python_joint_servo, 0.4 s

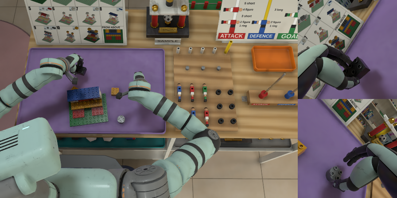R joints 36 48 -44 114 51 -92 88, 483 -190 856, 0 1 -100, 100 -2 0, 44, tips 13 11 104, 20 67 105, 5 68 105. L joints 50 30 -45 96 55 -89 68, 542 63 889, 1 -1 -100, -96 29 -1, 26, tips 13 -19 104, 20 -58 105, 6 -58 105. Torso joints 271. Base. Camera 19 -237 1949, 35 0 -94, 1 -100 0
right.servo_j([0.627, 0.834, -0.771, 1.984, 0.889, -1.602, 1.540])
right.gripper.move(0.044)
right.move_thumb(0.013, 0.011, 0.104)
right.move_index(0.020, 0.067, 0.105)
right.move_middle(0.005, 0.068, 0.105)
left.servo_j([0.879, 0.521, -0.789, 1.680, 0.957, -1.547, 1.188])
left.gripper.move(0.026)
left.move_thumb(0.013, -0.019, 0.104)
left.move_index(0.020, -0.058, 0.105)
left.move_middle(0.006, -0.058, 0.105)
torso.move(0.271)
base.move(0.000, 0.000, 0.000)

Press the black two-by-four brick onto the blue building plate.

right.servo_j([0.628, 0.834, -0.771, 1.983, 0.888, -1.602, 1.540])
right.move_index(0.020, 0.068, 0.105)
left.servo_j([0.826, 0.368, -0.768, 1.972, 1.063, -2.270, 1.887])
left.gripper.move(0.012)
left.move_thumb(0.014, -0.036, 0.100)
left.move_index(0.019, -0.050, 0.103)
left.move_middle(0.005, -0.050, 0.102)
